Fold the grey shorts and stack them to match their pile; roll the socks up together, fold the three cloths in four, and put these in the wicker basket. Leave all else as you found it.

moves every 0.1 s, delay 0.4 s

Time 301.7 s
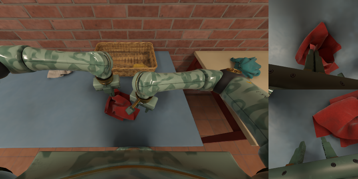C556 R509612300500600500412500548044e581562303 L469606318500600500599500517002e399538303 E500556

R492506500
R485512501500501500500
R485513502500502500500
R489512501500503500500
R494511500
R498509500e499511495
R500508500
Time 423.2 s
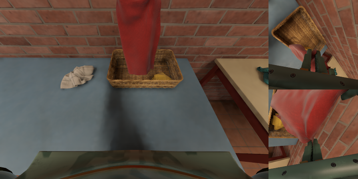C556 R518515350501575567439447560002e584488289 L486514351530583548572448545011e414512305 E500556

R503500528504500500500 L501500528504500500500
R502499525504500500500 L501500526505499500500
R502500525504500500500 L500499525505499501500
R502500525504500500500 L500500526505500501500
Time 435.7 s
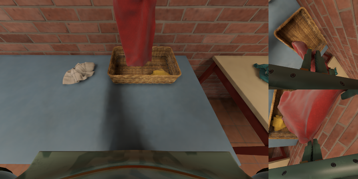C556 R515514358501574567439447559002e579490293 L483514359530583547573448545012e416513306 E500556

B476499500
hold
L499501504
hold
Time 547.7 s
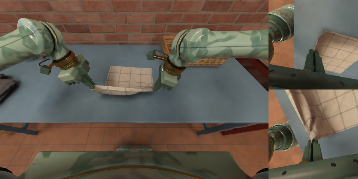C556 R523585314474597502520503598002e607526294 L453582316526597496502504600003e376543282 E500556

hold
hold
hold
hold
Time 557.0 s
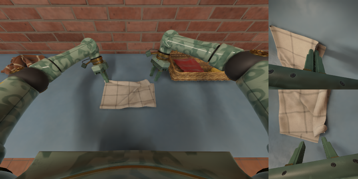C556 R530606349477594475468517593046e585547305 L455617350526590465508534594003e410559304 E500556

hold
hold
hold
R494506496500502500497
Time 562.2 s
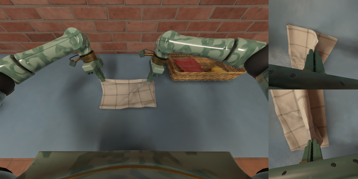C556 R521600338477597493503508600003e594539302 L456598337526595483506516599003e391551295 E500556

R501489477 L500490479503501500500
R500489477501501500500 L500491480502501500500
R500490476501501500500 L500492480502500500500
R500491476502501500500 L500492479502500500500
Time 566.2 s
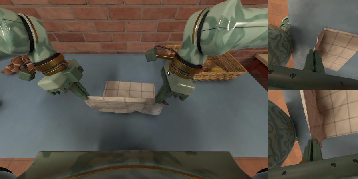C556 R519572290474595486508517598003e606518292 L454575295526595482508516598003e373537279 E500556

R500516498 L500515499
R500510498 L500509499
hold
hold
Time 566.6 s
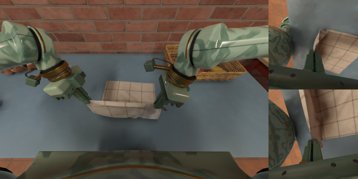C556 R519579288474595485508518598003e606523294 L454580294526595481508517598003e373540278 E500556

hold
L500500500
hold
R500500500
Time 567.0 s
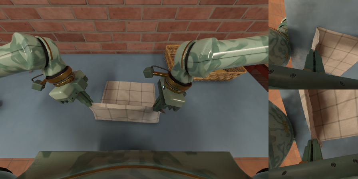C556 R519584288474595485508518598003e606526294 L454584294526595481508517598003e373542278 E500556

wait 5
R501500510 L501500510499500500500
R502501521499500500500 L501501520
R502502526498500500500 L502502525499500500500
R501503525 L501502524499500500500
R501503523499500500500 L501502523499500500500
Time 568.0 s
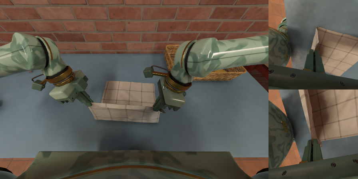C556 R519584288474595485508518598003e606526294 L454585294526595481508517598003e373542278 E500556

R501504523498500500500 L501503522498500500500
R501505522497500500500 L501505521497500500500
R501507521496500500500 L502506521496500500500
R501508521495500500500 L502508520495500500500
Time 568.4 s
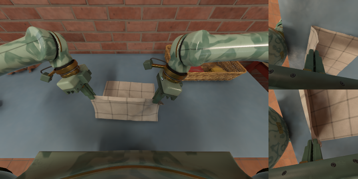C556 R520584298474595483508520598003e605528295 L455585303526594479508520598003e376543282 E500556

R501510521495500500500 L501509520495499500500
R501512520495500500500 L501511519495500500500
R500512519495500500500 L501511518495500500500
R501512518495501500500 L501511518495500500500
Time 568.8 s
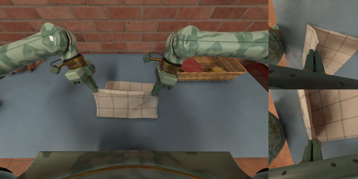C556 R521587308474594478507524597003e603530296 L455587313525593474508524597003e381544288 E500556

R501512518495501500500 L501512517495500500500
R501512518495500500500 L501512516495500500500
R500513517494499499500 L501512515495500501500
R501514516494499499500 L501513515494500501500
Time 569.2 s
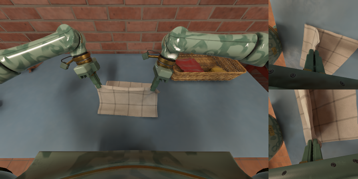C556 R521592317474592470507532594003e599534299 L456592322525591467508532594003e387546293 E500556

R501513516494500499500 L501514514494500501500
R501514515494500499500 L501515513494501501500
R501514514495500499500 L501514513495501501500
R501514513495499499500 L501514512495500501500
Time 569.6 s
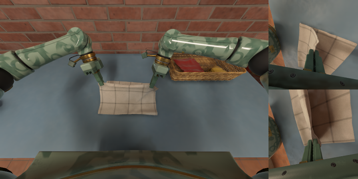C556 R522598325474589462507541591003e593539303 L456597329525588459508540591003e394549298 E500556

R501514512495499499500 L501515511495500501500
R500515512496500498500e477516504 L501515511496501501500
R500516511497500499500e479519502 L501515510497501501500
R500515509497500499500e480519500 L501515509497500501500
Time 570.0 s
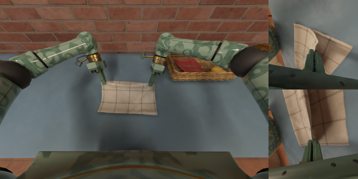C556 R523604332476585454507549587003e585543306 L457604335523584450508549587003e403551303 E500556

R501515508498499499500e479518500 L500516509498500501500
R500516508498499499500e476517499 L500516509498501501500
R500515507498500499500e476514499 L501514507498500501500
R500509503e485508499 L501509503499500501500
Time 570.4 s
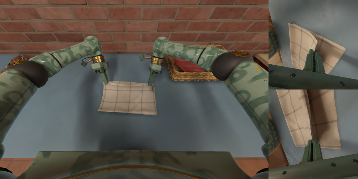C556 R523610337477582448507555583003e575550308 L457611340522580445508555583003e414554306 E500556

Re496502500
R500499499
hold
hold
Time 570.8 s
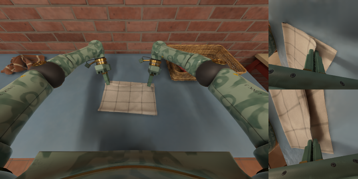C556 R523617340479580444507559581003e565557307 L458617344521578441508559581003e426557308 E500556

L500499500
hold
hold
R500500501 L501500507
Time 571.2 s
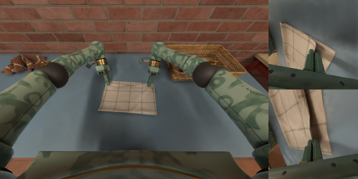C556 R523618341479580444508558581003e564557307 L458618344520578441508558581003e427558309 E500556

L501500510
hold
hold
hold
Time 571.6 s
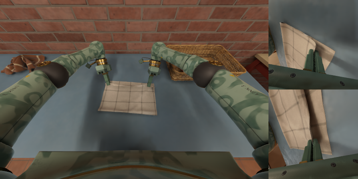C556 R523618341479580444508558581003e564557307 L458618344520578441508558581003e427557309 E500556

hold
hold
R500498500500500500508 L501499500500500500510
R500497499500500500518e500504499 L500498500500500500519
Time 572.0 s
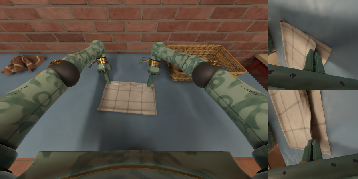C556 R523618341479580444508558581003e563557307 L458618347520578441508558581003e438557310 E500556

Re500504499 L500497499e496501500
R501499499500500500511 L500497499500500500510e490502500
R500497500
R500497500500500500510 L500498500500500500511
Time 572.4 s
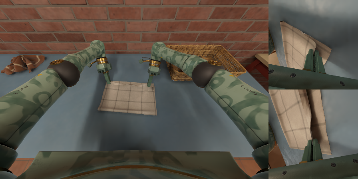C556 R523618341479580444508558581010e563557307 L458618347520578441507558581012e439557310 E500556

L500497499
R500498499 L500498499
hold
hold
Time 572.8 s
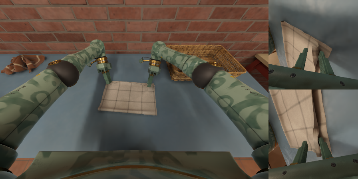C556 R523617341479580444508559581032e564558307 L458618347520578441507559581032e437557310 E500556

hold
hold
R501494505503500500500 L498494504503500500500
R503489510506500500503 L497488509506500500500
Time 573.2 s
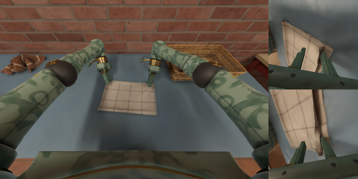C556 R523617341479580444508559581042e564558307 L458617347520578441507559581043e436557310 E500556

R504485509507500500500 L495485509507500500500
R505485506507500500500 L494485507507500500503
R506485504509500500500 L493484505510500501500
R507484502512500499500 L492484502512500501500
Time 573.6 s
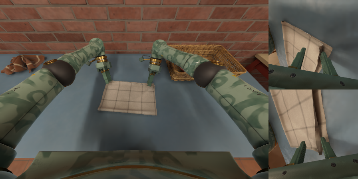C556 R524615343479582446508556582044e565557307 L457615348520580444508556582043e434556310 E500556

R508482499513499499500 L491483500512500501500
R509481497512499500503 L490482499512501501500
R509482495512500500500 L488481498513501501500
R509481494512500499500 L487479497513500500500
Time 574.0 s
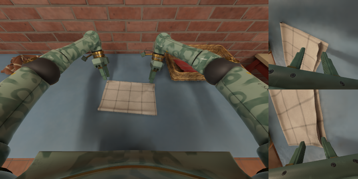C556 R526609345479588457508545589045e573554307 L455609351519587455507545589046e422553309 E500556

R510478491513500499500 L485478495513500501503
R510479489511499499500 L486480493511500501500
R508488492507499499500 L492487495507501500500
R503496497502500500500 L497495498
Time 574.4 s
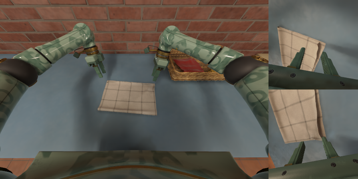C556 R530601344481595475508527596048e586550304 L450601351518594472508527596046e406551304 E500556

R500500500
hold
hold
hold
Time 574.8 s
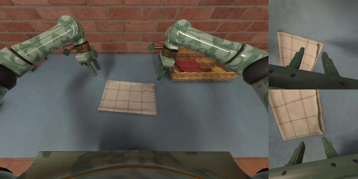C556 R533594341482598488508513599048e597547300 L445594350518597486508513599049e394548298 E500556

B501504495
B503517482
B506532467
B508542456
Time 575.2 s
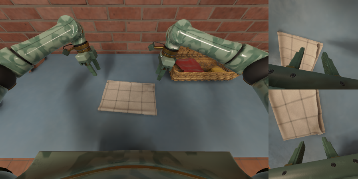C556 R533594341482598488508514599048e597547300 L445594350518597485508513599049e394548298 E500556

B509543455
B507535463
B503520479
hold
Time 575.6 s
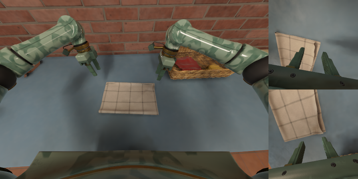C556 R533594341482598488508514599048e598547301 L445594350517597485508513599049e395548296 E500556

B500500500
B501500499
B501502497
B501504496
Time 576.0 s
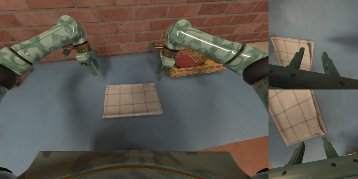C556 R533595341483598488508514599048e598547299 L446595349518597485508514599049e395548298 E500556

B500505495
B500506495
B501506494
B502507492
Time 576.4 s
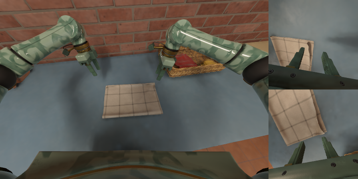C556 R533595341482598488508514599048e597547300 L445595349518597485508514599049e394548298 E500556

B502508492
B501508491
B501508491
B501509490
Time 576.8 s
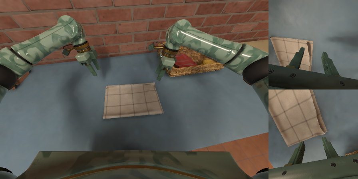C556 R533594341482598488508514599048e597547300 L445594350518597485508513599049e395548298 E500556

B502510490
B502510489
B502510489
B502511489
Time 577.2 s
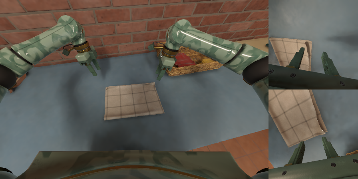C556 R533594341482598488508514599048e597547300 L445594350518597485508514599049e394548298 E500556

B502511489
B501511489
B501510489
B502510489
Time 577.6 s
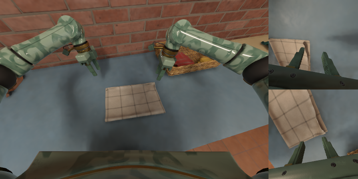C556 R533595341482598488508514599048e597547300 L445594350518597485508514599049e394548298 E500556

B502510489
B502510490
B502510490
B501509490
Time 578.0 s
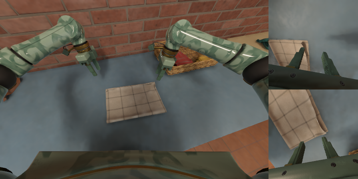C556 R533594341482598488508514599048e597547300 L445594350518597485508514599049e395548298 E500556

B501509491
B501508492
B502507492
B501507493
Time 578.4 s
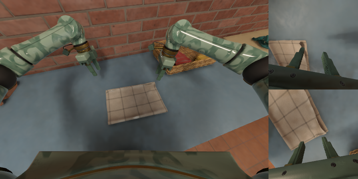C556 R533594341482598488508514599048e597547300 L445594350518597485508514599049e395548298 E500556

B501506494
B501505495
B501504496
B500503496
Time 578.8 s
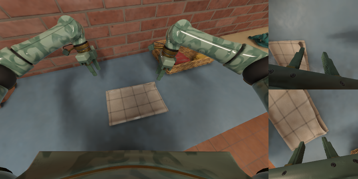C556 R533595341482598488508514599048e597547300 L445594350518597485508514599049e394548298 E500556

B500502497
hold
hold
hold
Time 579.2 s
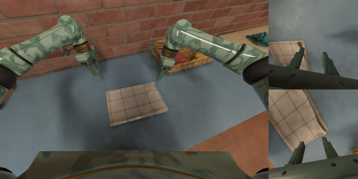C556 R533595341482598488508514599048e597547300 L445594350518597485508514599049e394548298 E500556

hold
hold
hold
hold
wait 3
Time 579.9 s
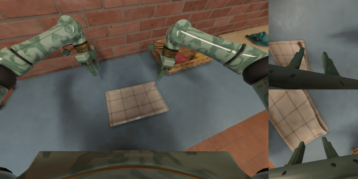C556 R533594341482598488508514599048e597547300 L445594350518597485508514599049e394548298 E500556

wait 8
B496502502
B487507506
B477513511
B474515512
B480511510
hold
hold
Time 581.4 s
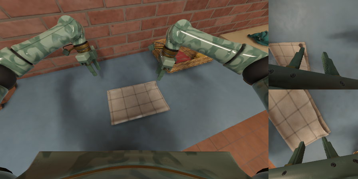C557 R533595341482598487508514599048e597546300 L445595349517597485508514599049e395548299 E500556

hold
hold
hold
hold
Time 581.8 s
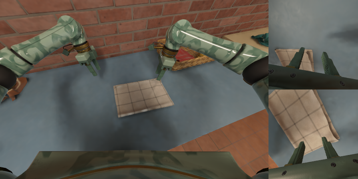C556 R533594341482598488508514599048e597547300 L445594350518597485508513599049e394548299 E500556

hold
R488500495501507499500 L500500499501506500500
R475499490502514499500 L499499497503512499500
R470500489503516498500 L498500496503515499500
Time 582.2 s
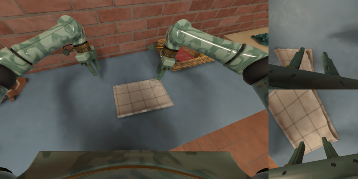C556 R533594341482598488508514599048e597547300 L445594350518597485508513599049e394548299 E500556

R470501489503516498500 L498501496503515500500
R470501489503517499500 L499501497503514500500
R469500489503517499500 L499500496503514499500
R469501489503517498500 L498501496503515499500
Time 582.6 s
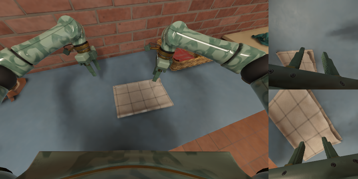C556 R526595339482598492521512597048e595546301 L445594349517598486520511597049e394549298 E500556

R469501489503516498500 L497502496504515499500
R470501490503516499500 L497501496504514499500
R470502489503516499500 L497502495503514500500
R469502489503517499500 L498502496503514500500
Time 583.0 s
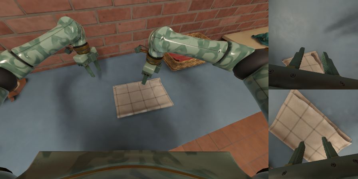C556 R511595334485599502548506588048e586543305 L444595347514598487543506590049e393551297 E500556

R469502490502516499500 L498502496503514499500
R468502490501514499500 L497503495502514499500
R468503489501512499500 L497503495501513500500
R468504488500511500500 L496504495500513501500
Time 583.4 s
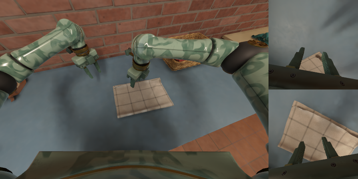C556 R499596330487599508565502576048e578541308 L443596346512599489560502580049e392552296 E500556

R468505489500511500500e466502500 L496505494500513501500
R467506489500511500500 L496506493500513500500
R466507489500511500500 L495507494500513500497
R466508489500511500500 L495508494500513500500
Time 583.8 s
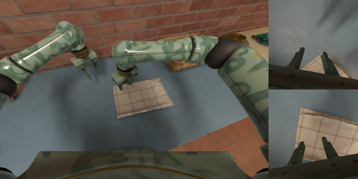C556 R486598326491599512579499561048e564538311 L442598344510599489575500566049e391554294 E500556

R466508488500511501500 L495509493501513500500
R466509488500511501500 L494509493501513500500
R466510489500512500497 L494510493500513500500
R465510489500512500500 L494510494500513500500
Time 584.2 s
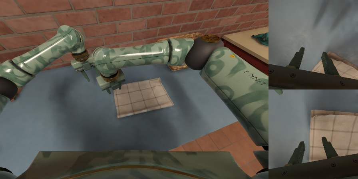C556 R471601322494599513589499546048e548538310 L440601342507599487587500550049e391556293 E500556

R468509490500510500500e466510483 L494510494501512500500
R480506493500506500500e479510488 L496506496501508500500
R493502497
hold
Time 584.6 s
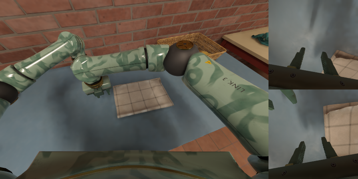C556 R456605317496599513595500530045e531540306 L437605339505599486595500532046e389559291 E500556

hold
hold
hold
R515500491 L516500498
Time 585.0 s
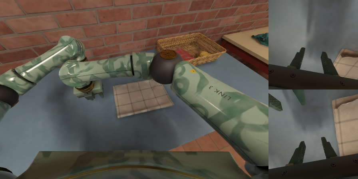C556 R449608315498599513597499523045e521543301 L436607338504599487597499523046e388562289 E500556

R529501482 L532501497
R536501478500500501500 L539501497500500501500
R536501477 L538501497
R535501478 L536501496
